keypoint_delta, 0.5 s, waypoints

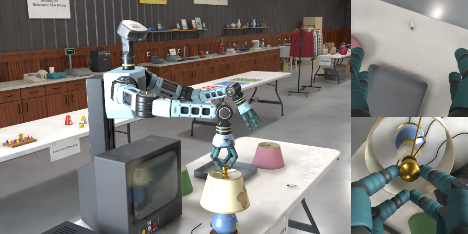R 180 550 1560, 0 100 0, -97 0 -23, 20, tips 19 -18 130, 19 18 131, -19 6 127, -19 -5 127. L 414 527 2131, 51 85 -15, -28 0 -96, 112, tips 19 66 131, 19 -66 131, -19 -66 131, -19 66 131. Base. Camera 857, 0 22 98, 100 2 0

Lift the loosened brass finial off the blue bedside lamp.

R487499482460500517540500484t500514495i500476489m500489495r500511494 L500500500t500500500i500500500m500500500r500500500 B500500500
